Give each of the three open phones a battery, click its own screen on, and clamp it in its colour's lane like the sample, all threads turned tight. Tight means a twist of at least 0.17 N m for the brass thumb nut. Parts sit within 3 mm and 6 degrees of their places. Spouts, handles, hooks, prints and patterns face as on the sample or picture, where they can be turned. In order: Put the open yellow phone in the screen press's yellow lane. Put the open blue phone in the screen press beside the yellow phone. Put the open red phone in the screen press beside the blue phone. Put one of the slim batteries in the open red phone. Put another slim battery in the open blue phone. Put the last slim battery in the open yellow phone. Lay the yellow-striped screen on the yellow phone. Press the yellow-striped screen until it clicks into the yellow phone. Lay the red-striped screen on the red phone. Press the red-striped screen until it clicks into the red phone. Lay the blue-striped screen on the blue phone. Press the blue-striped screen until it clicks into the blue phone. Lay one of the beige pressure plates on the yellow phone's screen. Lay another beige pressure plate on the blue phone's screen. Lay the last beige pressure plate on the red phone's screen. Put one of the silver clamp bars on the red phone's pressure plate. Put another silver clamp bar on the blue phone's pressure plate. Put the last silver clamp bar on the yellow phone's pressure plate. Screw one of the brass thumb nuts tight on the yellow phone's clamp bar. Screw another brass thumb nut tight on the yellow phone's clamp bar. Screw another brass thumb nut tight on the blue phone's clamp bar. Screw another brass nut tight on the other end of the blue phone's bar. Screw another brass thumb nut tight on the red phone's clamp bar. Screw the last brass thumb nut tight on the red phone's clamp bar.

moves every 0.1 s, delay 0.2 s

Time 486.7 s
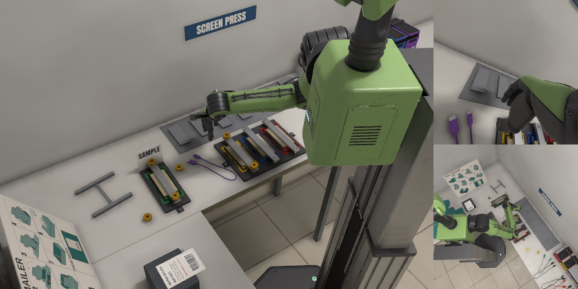C545 R490765527501600495479505598038t515520624i524573626m506573625r490540566e569712515

R499500499 B500500563
B500500569
B500500572
B500500571
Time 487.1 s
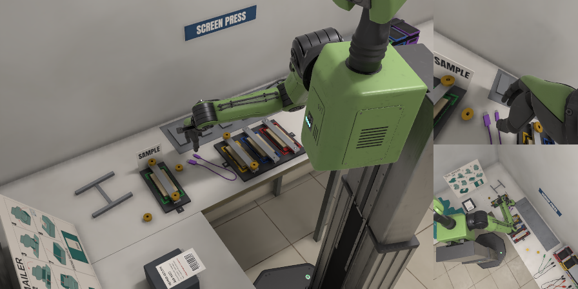C545 R475765511502600495463505593038t515520624i524573626m506573625r490540566e555712512

B500500568
B500500562
B500500553
B500500541
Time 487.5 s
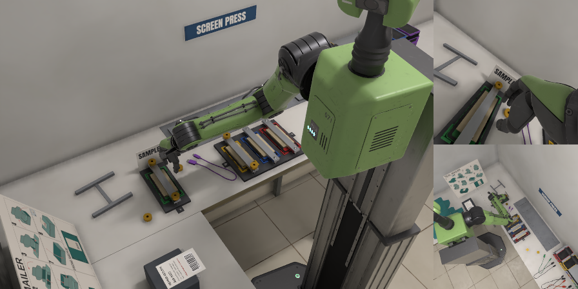C545 R460765489503600496446505584038t515520624i524573626m506573625r490540566e536712504

B500500528
B500500513
R501500501
hold
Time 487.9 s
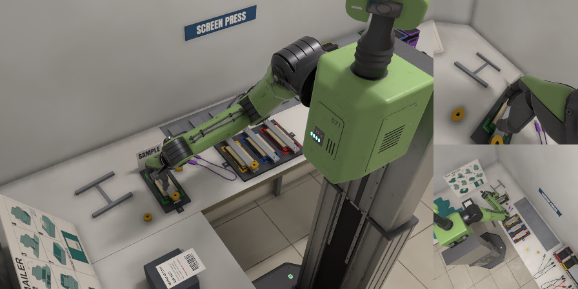C545 R452765470504600496434505575038t515520624i524573626m506573625r490540566e526712498

hold
hold
R498500496500496500500
R496499493500492500500
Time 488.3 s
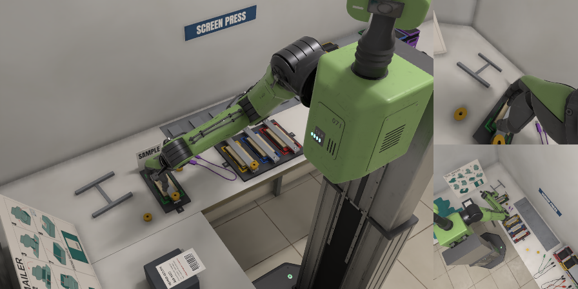C545 R452765469504600496433505574038t515520624i524573626m506573625r490540566e526712498

R494499488500488501500
R492500484500484501500
R491500483500482501500
R491500482500482501500
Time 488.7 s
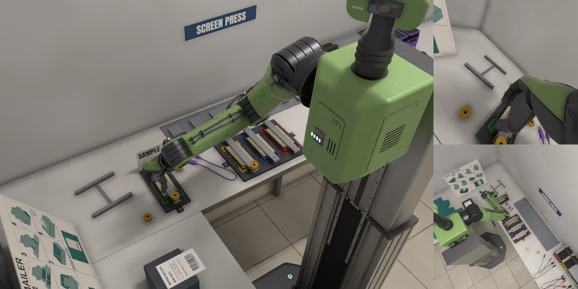C545 R450765466504600497425505566038t515520624i524573626m506573625r490540566e526713497

R492500481501482501500
R492501481501482502500
R492501480501482503500
R493501480501483503500
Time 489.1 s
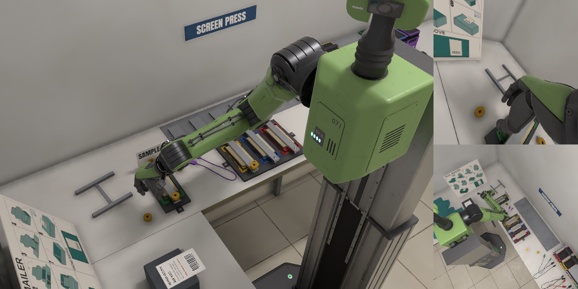C545 R446765458503600499410504544038t515520624i524573626m506573625r490540566e526714494

R495501484501486502500
R496501489501490502500
R498500494
hold
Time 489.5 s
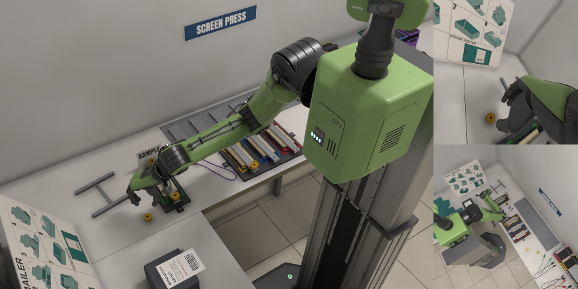C545 R443765451500600501402500522038t515520624i524573626m506573625r490540566e526716491

R500500499500500500500
R500500500
hold
R501505500e501505501
R501513500e501513501
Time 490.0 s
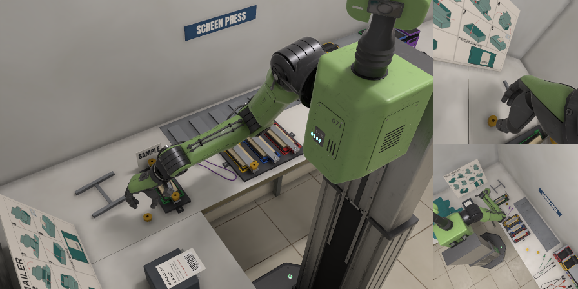C545 R442765449499600501401499515038t515520624i524573626m506573625r490540566e526717490

R500520500e501519500
R500522500e500521500
R500520499e500521500
R500513499e500515500
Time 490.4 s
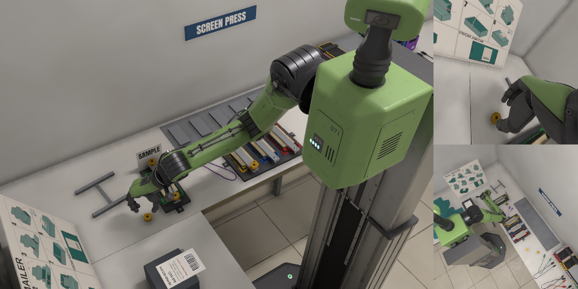C545 R442772449499600501401499516038t515520624i524573626m506573625r490540566e527722490

hold
hold
hold
hold
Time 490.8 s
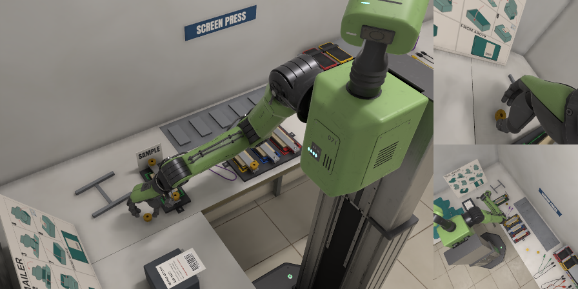C545 R442776449499600501401499516038t515520624i524573626m506573625r490540566e527728490

R500501502
R501501503
R501502503
R500504502
R500507502
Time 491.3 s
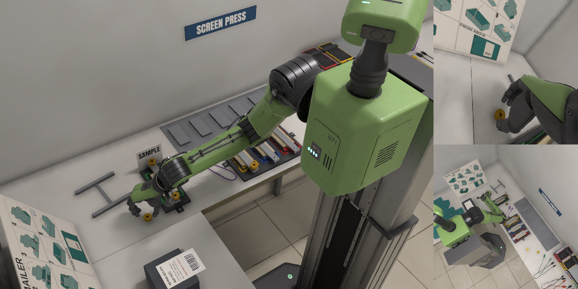C545 R442777450499600502401499516038t515520624i524573626m506573625r490540566e527728491

R500509501
R500509500500500499500
R500507499
R500505500
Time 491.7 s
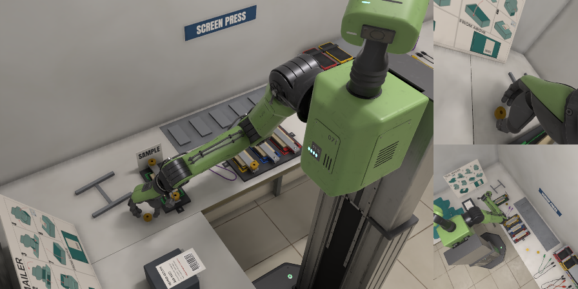C545 R442779450499600501401499516038t515520624i524573626m506573625r490540566e527728491

R500504500499500500500
hold
R500501500500500500500
R500500500
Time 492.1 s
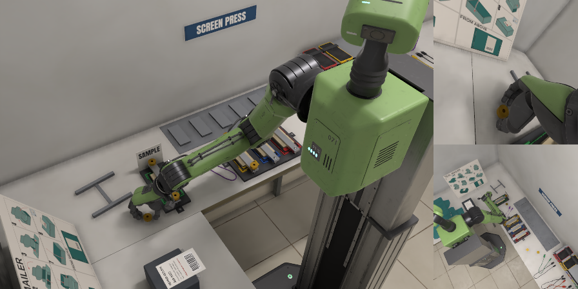C545 R442782450500600501401500515038t515520624i524573626m506573625r490540566e527728490

Rt500505500i500494500m500495500
hold
Rt500505500m500495500
Rt500505500i500494500m500495500
Rt500504500i500494500m500495500
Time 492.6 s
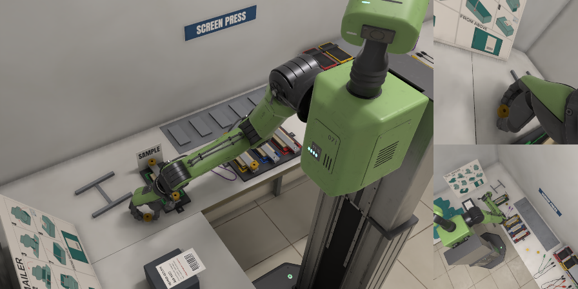C545 R442782450500600501401500515031t515524624i524569626m506570625r490540566e528728490

Rt500504500i500494500m500495500
Rt500499500i500499500m500495500
Rt500502499i500497499m500499499
Rt501508498i499496499m500498499r500500499
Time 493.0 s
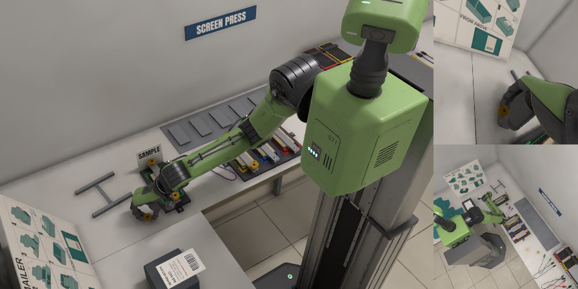C545 R442782450500600501401500515023t515527625i524563626m506564626r490540566e528728490

Rt501513497i499494498m500497498r500500497
Rt501510498i499495499m500497499
Rr500500497
Rt501509498m500496499r500500497
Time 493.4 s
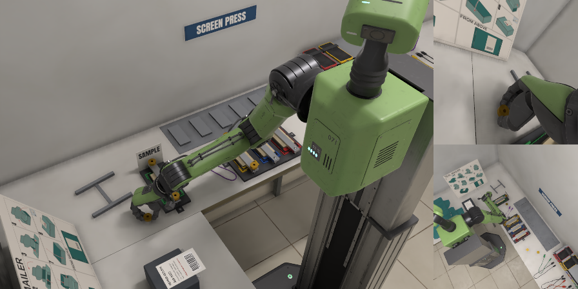C545 R442782450500600501401500515022t515527624i524563626m506564625r490540566e528728490

hold
Rt501510498r500500497
R500497500i499494498r500501497
R500492500
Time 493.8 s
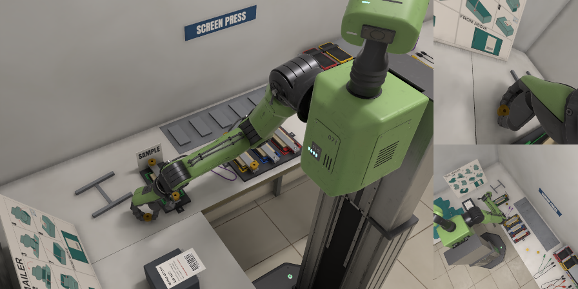C545 R442782450500600501401500515021t515527624i524562626m507564625r490540561e528728490

R505483501501499502500m499496498r500501497
R515474505501496504500
R525470509501493506500r500501498
R531472512501491506500t502511497
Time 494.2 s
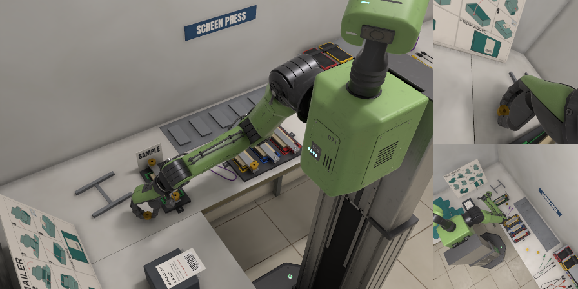C545 R442780450499600501401499515021t515527624i524562626m507564626r490541558e528727492

R529479511501490504500t502513497i499494498m500495498r500502499
R523487508500492502500
R516494504500495500500t501512497
hold
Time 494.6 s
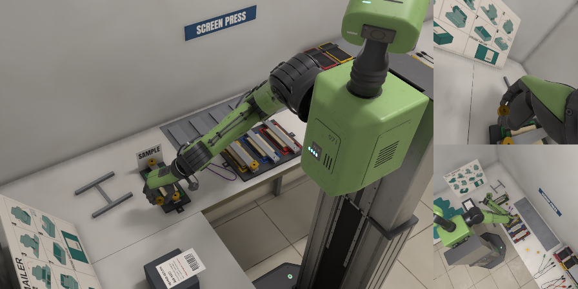C545 R454766455490599502401490502020t515528624i524562626m506563625r490542556e533715510

R502500500500499500500
hold
hold
B497500500
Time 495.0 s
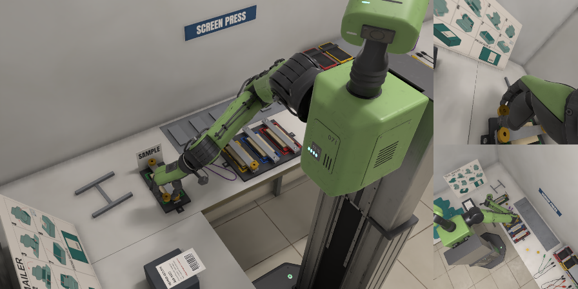C545 R458765456490599502401490497020t515528624i524562626m506563625r490543555e533710515

B490500500
R501500500 B479500500
B468500500
B459500499
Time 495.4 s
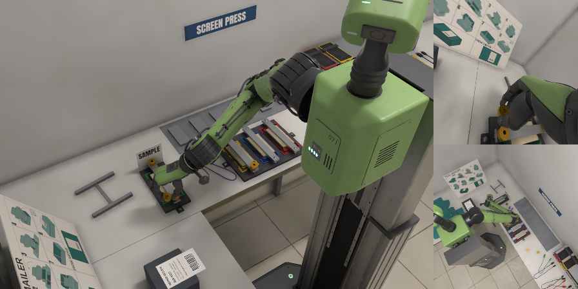C545 R459765457490599502401490497020t515528624i524562626m506563625r490543555e535709516

B450500499
B444500499
B439500499
B435500499
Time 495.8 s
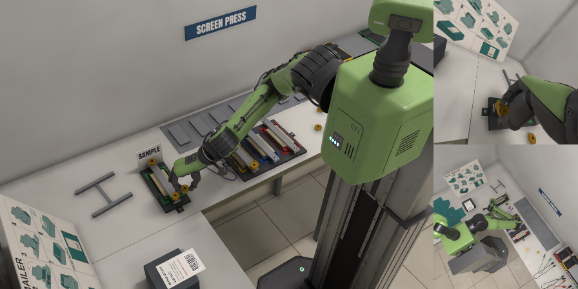C545 R472765465490599502401490497020t515528624i524562626m506563625r490543555e550710525

B434500499
B435500499
B438500499
B442500500
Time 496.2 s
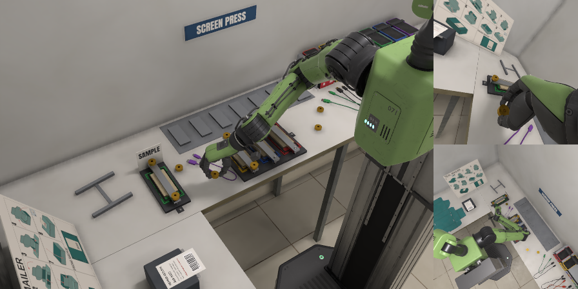C545 R499765481490599502401490498020t515528624i524562626m506563625r490543555e574710540

B448500500
B456500499
B465500499
B475500500
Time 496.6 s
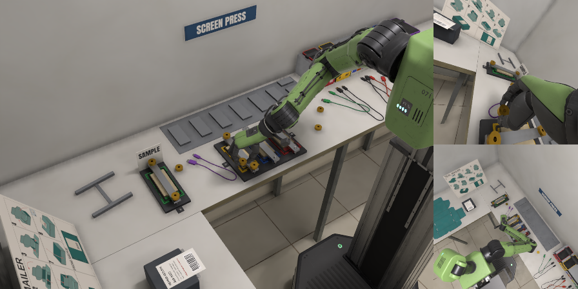C545 R519765493490599502401490498020t515528624i524562626m506563625r490543555e596710553

B486500500
hold
hold
R506500502500498499500 B500500500
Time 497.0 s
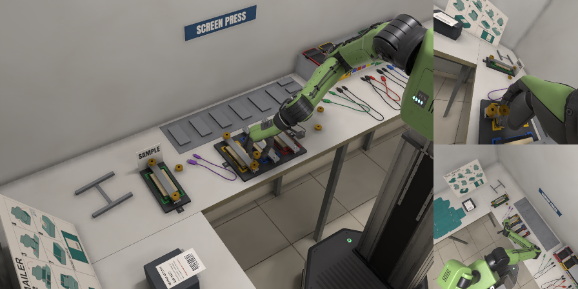C545 R532765501489599501401489498020t515528624i524562626m506563625r490543555e606710560

R516499507500495499500
R523500512500492498500
R526502512500489496500
R524505511501489494500
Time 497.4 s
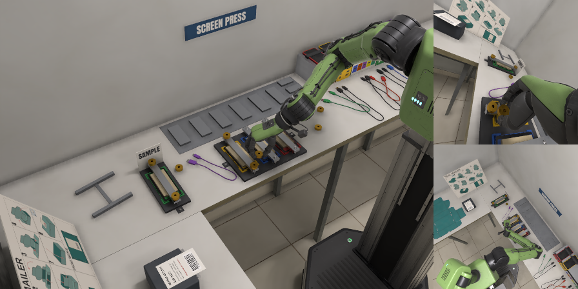C545 R533765502490600502401490496020t515528624i524562626m506563625r490543555e606705564

R521506510501490494500
R517505508501492494500
R512503506500494496500
R507502503500497498500
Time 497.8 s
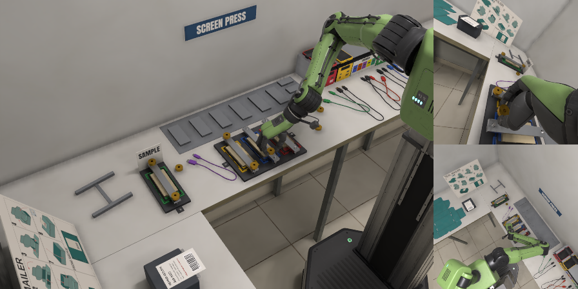C545 R545767507498600501402498479020t515528624i524562626m506563625r490543555e600687573

hold
hold
R500499500500500500500
hold
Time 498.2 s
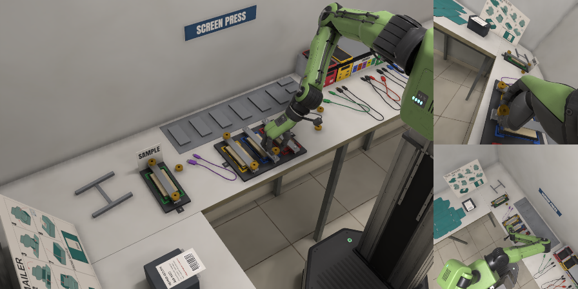C545 R548768509501600501404502473020t515528624i524562626m506563625r490543555e597682574

hold
hold
hold
R500501500
R500503500e499503500
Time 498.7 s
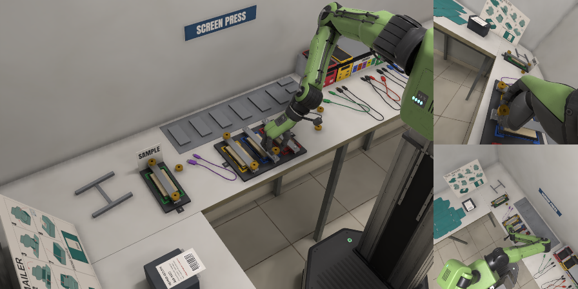C545 R548768509502600501404502473020t515528624i524562626m506563625r490543555e597681574

R500504500e498503500
Re498502500
hold
hold
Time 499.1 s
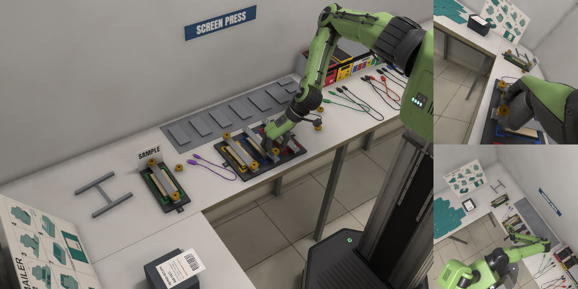C545 R548769509502600501404502473020t515528624i524562626m506563625r490543555e597683574

hold
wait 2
R500502499
R500503498499499501500
R500505498
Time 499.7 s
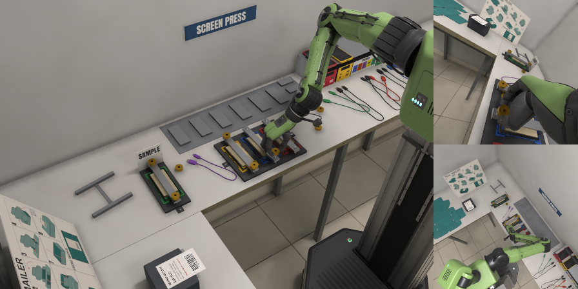C545 R548769509502600502404502473020t515528624i524562626m506563625r490543555e597683574

R500507499
R500507499499500501500t500512497i498493498m500496499
R500505499
hold
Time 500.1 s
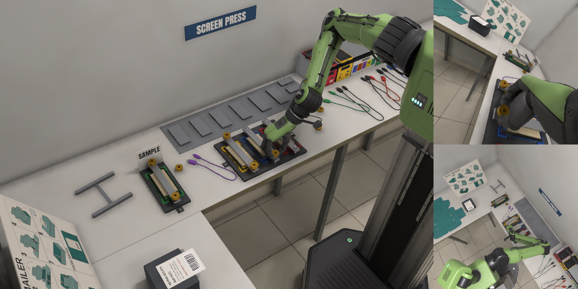C545 R548771508500600501404501472020t515528624i524562626m506563625r490543555e602687573

hold
hold
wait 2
R500501501500507500500
R499501501501515499500t501509498i499495499m500497499
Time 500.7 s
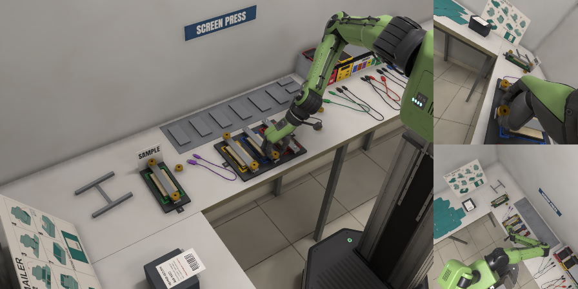C545 R548772508500600500404500472020t514528624i524562626m506563625r490543555e604689573

R500501501500518499500t500503500i500498500m500499500
R500501501500516499500t500499500i500501500m500501500
Rt500498500i500502500m500502500
R500501499500498500500t500497500i499503500m500503500
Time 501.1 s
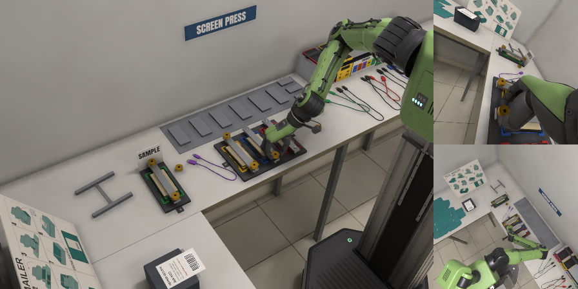C545 R548772508500600500401500486020t514528624i524562626m506563625r490543555e609696570

R499500495500492501500t500496500i500504500m500504500
R497499491500490503500t501494500i500508500m500507500r500498504
R494499487499490504500t501496500r500497506
R491499486499491505500t501498500r500498507
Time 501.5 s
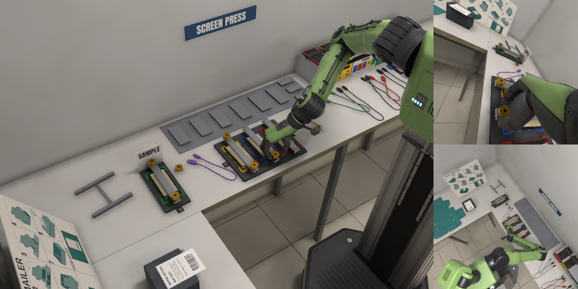C545 R548773507500600500400500491027t514524625i523566626m506567625r490543555e610699569

R483499489500493506500t501501500r500499506
R476498496500495506500r500500505
R479500511500496503500t499504499
R487501524499497499500
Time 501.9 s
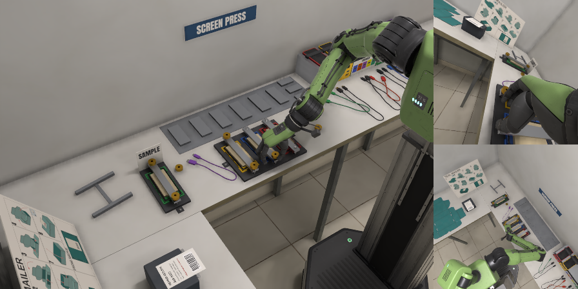C545 R545772503495600499402495479038t515519625i524572626m506572625r490541562e611703566

R504502525501498495500t495501500i500501500
R519503517503498493500t494496500
R524502501t497494501
R522500488500499499500t499493501
